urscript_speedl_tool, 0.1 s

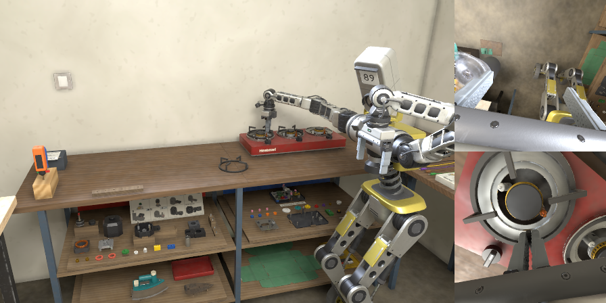R 245 666 2141, 0 100 1, 50 0 87, 7. L 452 445 1089, 0 100 0, -25 0 97, 110. Base. Camera 789, 0 35 94, 100 -1 0

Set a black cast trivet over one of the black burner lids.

speedl(in_tool([-0.002, 0.007, 0.063, 0.00, 0.00, 0.00]), a=5) # right
rq_move(254) # right
speedl(in_tool([0.000, 0.000, 0.000, 0.00, 0.00, 0.00]), a=5) # left
rq_move(0) # left
set_base([0.000, 0.000, 0.00])
